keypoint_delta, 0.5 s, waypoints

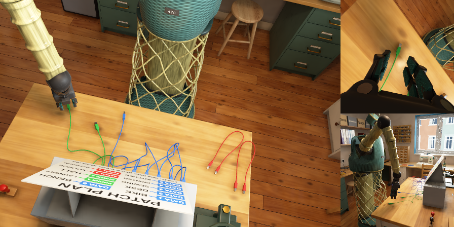R -340 1057 629, -11 98 16, 92 4 39, 44. Base. Camera 1146, 10 86 49, 99 -12 0

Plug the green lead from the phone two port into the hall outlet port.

R489521499511503509515497501 B500500500
